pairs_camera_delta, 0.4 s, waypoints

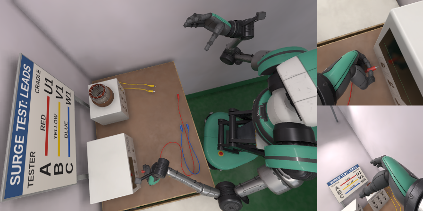R 147 -263 565, -76 64 -12, -63 -77 -12, 96, tips 15 -12 123, 21 106 124, 4 106 125, -13 107 122, -28 104 102. L -74 348 807, -49 -7 87, -20 -96 -20, 1, tips 18 -33 107, 19 -55 109, 6 -45 63, -10 -42 56, -22 -42 51. Base. Camera 1751, -9 -35 -93

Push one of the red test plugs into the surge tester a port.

R: position x=+0 y=+0 z=+0 | L: position x=-14 y=+3 z=+0 rotation rx=+0.0 ry=-0.1 rz=+0.1 grip=-1 thumb thumb_x=+1 thumb_y=-14 thumb_z=-8 index index_x=+4 index_y=+17 index_z=-12 middle middle_x=+0 middle_y=+0 middle_z=+0 ring ring_x=+0 ring_y=+0 ring_z=+0 little little_x=+0 little_y=+0 little_z=+0
